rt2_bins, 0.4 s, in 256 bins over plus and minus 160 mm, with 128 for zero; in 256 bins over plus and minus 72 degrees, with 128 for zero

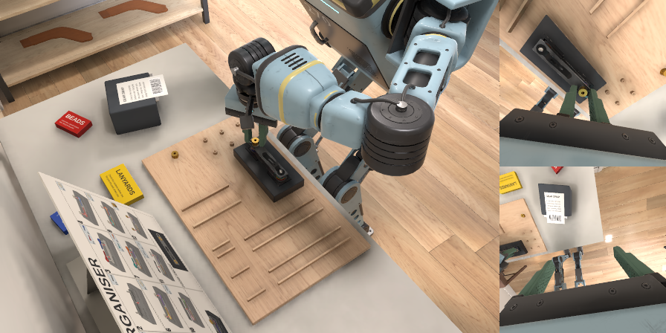R 438 -249 340, 0 0 -100, 0 -100 0, 110. L 417 128 75, 0 0 -100, 57 -82 0, 23. Base. Camera 800 732 860, -33 -54 -78, -84 55 -3

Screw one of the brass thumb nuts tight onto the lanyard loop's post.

0 128 128 128 128 128 128 0 128 128 128 128 128 109 255 128 128 128
